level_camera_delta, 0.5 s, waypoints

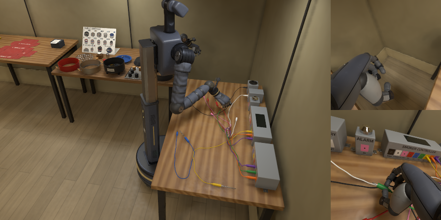R 443 1135 1559, 25 94 23, 79 -6 -60, 0, tips 18 35 106, 19 56 108, 7 45 63, -10 43 56, -22 42 51. L 278 1007 2146, 23 94 -25, -72 0 -70, 12, tips 17 -27 107, 17 -66 108, 6 -44 74, -10 -40 66, -21 -39 60. Base. Camera 2032, -1 60 80, 100 1 0

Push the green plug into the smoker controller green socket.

R500470380483564490499t501514492i503486491m500500500r500500500l501499501 L500500500500500500499i499499500m500500500r500500500l500500500 B500500500
